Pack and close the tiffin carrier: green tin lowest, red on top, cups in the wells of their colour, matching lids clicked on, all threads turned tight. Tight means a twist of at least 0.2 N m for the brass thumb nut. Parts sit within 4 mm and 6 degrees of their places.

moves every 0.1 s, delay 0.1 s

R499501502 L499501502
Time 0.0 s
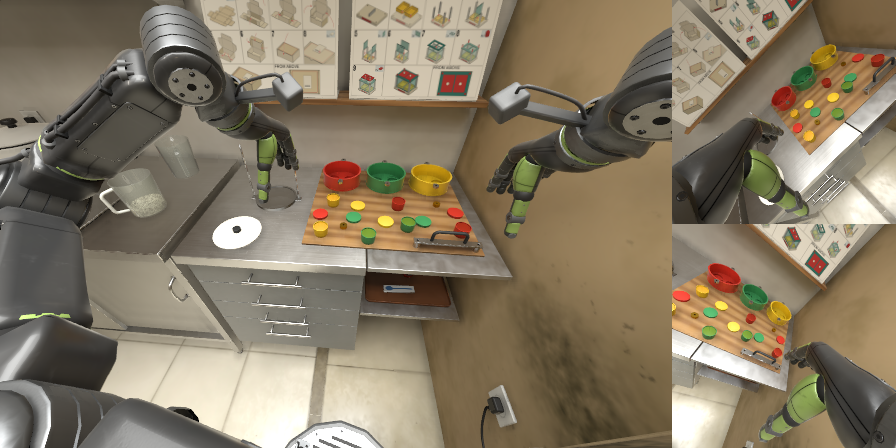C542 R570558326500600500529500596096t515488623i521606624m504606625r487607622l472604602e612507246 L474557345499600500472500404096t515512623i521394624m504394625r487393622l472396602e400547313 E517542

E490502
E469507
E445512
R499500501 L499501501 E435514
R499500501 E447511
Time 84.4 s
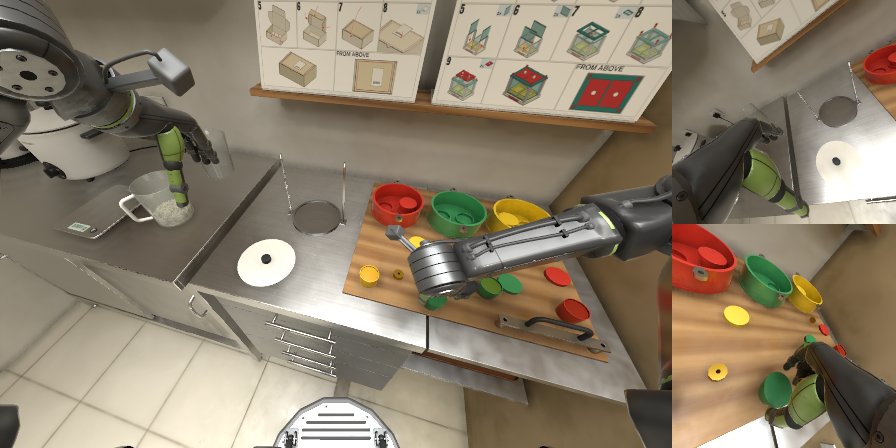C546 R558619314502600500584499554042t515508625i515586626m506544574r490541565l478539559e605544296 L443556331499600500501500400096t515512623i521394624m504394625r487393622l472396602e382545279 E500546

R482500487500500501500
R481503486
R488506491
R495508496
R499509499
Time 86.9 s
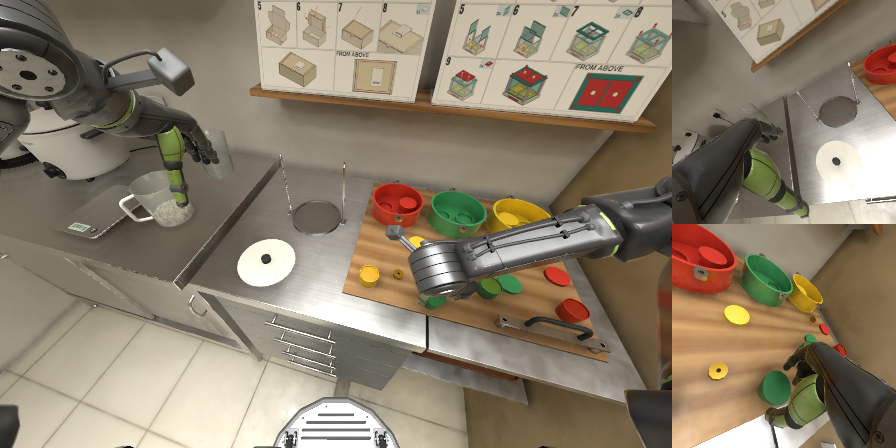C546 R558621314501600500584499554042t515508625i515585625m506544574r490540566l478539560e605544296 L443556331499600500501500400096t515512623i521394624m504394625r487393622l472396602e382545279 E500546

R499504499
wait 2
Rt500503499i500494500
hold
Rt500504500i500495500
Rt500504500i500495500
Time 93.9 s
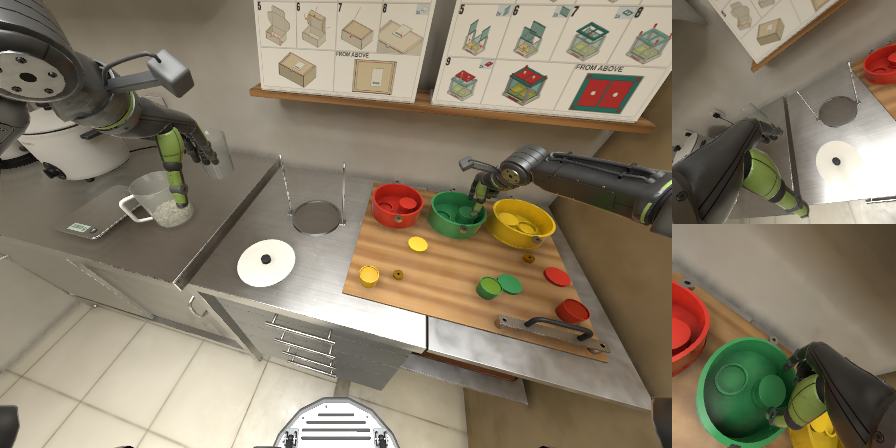C546 R601611380500600499532501595039t515509624i515584625m506544574r490541563l479539559e616544284 L443557331499600500501500400096t515512623i521394624m504394625r487393622l472396602e381545279 E500546

R458485476500522500500e487484511
R454494474500526499500r500499501
R453499474500528499500r500499501
R453506474499528500500
R455512474499527500500e466500528
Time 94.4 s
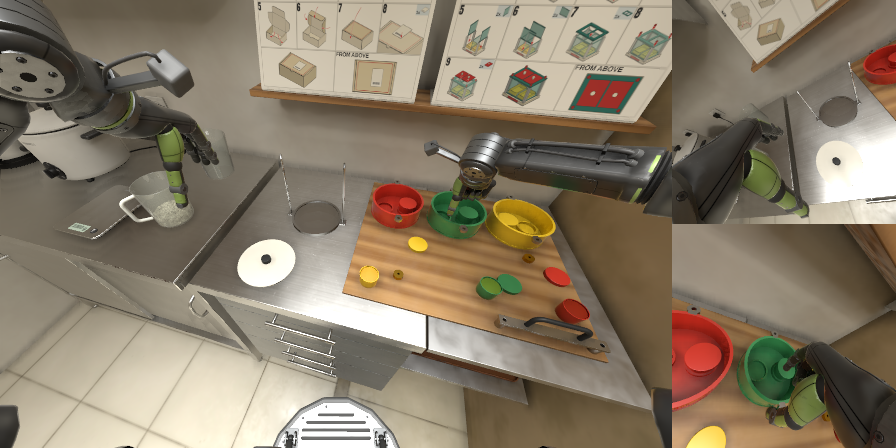C546 R581604368501600500568499573039t515509624i515584625m506544574r490540566l478539560e609536290 L443557331499600500501500400096t515512623i521394624m504394625r487393622l472396602e382545279 E500546

R460522476499526499500e464506528
R466530479499524499500e464515527
R477534486500519500500e472521521
R488532493500514500500e479521515
R496520496499508500500
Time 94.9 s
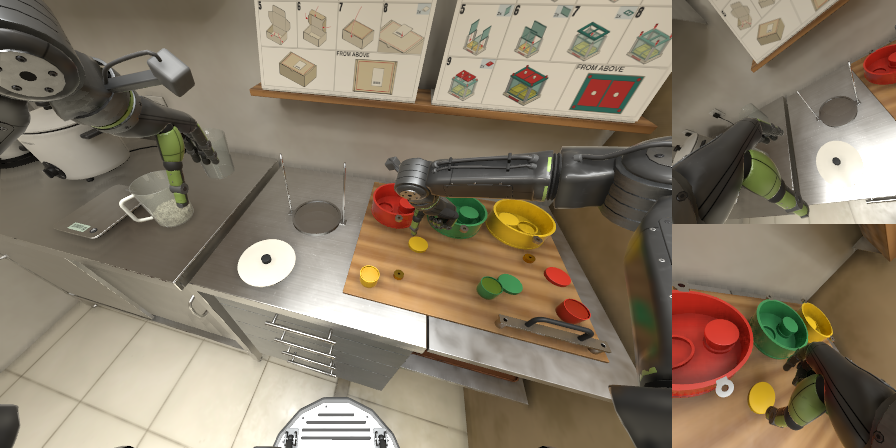C546 R562616357502600500593498536039t515509624i515584625m506544574r490540566l478539560e593541303 L443556331499600500501500400096t515512623i521394624m504394625r487393622l472396602e382545279 E500546

hold
hold
hold
hold
hold
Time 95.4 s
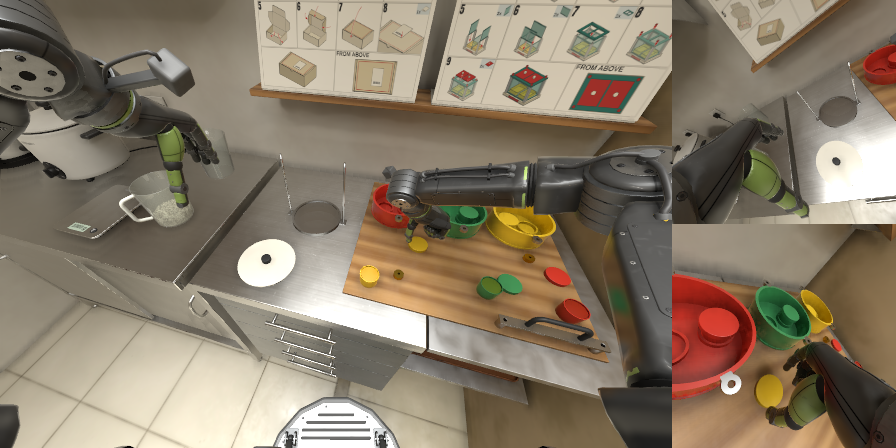C546 R561621357502600499596499529039t515509624i515584625m506544574r490540566l478539560e590544304 L443556331499600500501500400096t515512623i521394624m504394625r487393622l472396602e382545279 E500546

hold
R499499500
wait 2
R499499498
hold
R499504499501500500500t500498500i500502500
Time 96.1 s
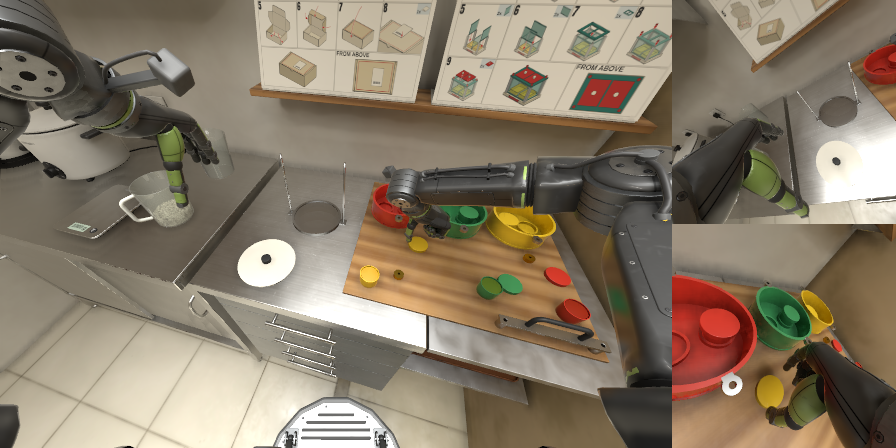C546 R561621357502600499596499529039t515509624i515584625m506544574r490540566l478539560e590544305 L443556331499600500501500400096t515512623i521394624m504394625r487393622l472396602e382545279 E500546

R499514499
R499518498501499500500
R499512499
R499507499
R499505499
